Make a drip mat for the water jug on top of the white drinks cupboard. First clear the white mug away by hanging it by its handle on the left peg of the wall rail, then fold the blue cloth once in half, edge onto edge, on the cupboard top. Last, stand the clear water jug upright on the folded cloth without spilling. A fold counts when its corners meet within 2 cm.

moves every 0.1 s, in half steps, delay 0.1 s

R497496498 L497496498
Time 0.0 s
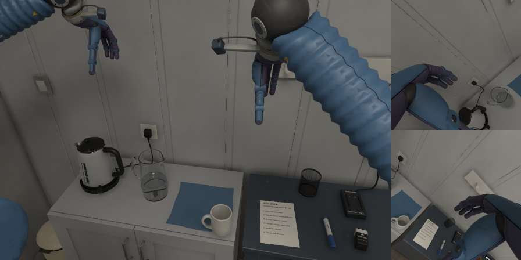C533 R536575391500600500522500598116t515473639i523611642m506611642r489611637e591595290 L432570453500600500478500402116t515527639i523389642m506389642r490388637e313566414

R494504501t500503501i500496500m500496500r500496500
R494514506502502501500t500504502i500495500m500495500r500495500
R490534512503502502500i500496500m500495500r500495500
R487552520502504504500t500503501i500498500 L497498498
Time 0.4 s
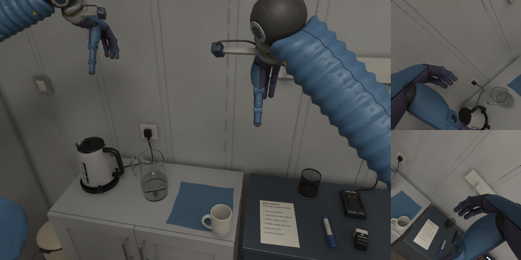C533 R535578392499600501523500597116t515476640i523606642m506607642r489607637e592596290 L432570453500600500478500402116t515527639i523389642m506389642r490388637e313566414

R484570528503506507500r500499500
R483586534505506508500e512536496
R481594537507506507500e513538491
R479596536507508507500
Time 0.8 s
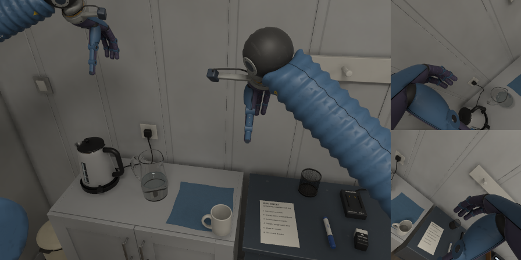C533 R532595399495600503526498596112t515479641i523605642m506605642r490606637e594602290 L432570453500600500478500402116t515527639i523389642m506389642r490388637e313566414

R479596536506508509500
R479598539506508509500
R479598539506508509500e508530503
R479596539507506507500
